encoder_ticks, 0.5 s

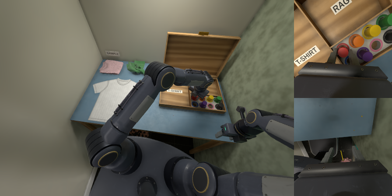R joints 1 3 -18 131 -27 43 -10, 290 -321 122, 0 0 -100, 15 -99 0, 60. L joints -35 74 4 57 -29 50 23, 557 -181 53, 21 -12 -97, -50 -87 0, 36. Torso joints 465. Base. Head 17 57. Camera 40 18 705, 52 16 -84, 29 -96 0
2063,2077,1838,3534,1744,2541,1939,60,1651,2886,2099,2698,1720,2620,2305,36,465,0,0,2048,2242,2697

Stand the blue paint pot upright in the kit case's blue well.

2063,2077,1838,3534,1744,2541,1939,60,1665,2793,2099,2750,1731,2656,2294,40,465,0,0,2048,2242,2697
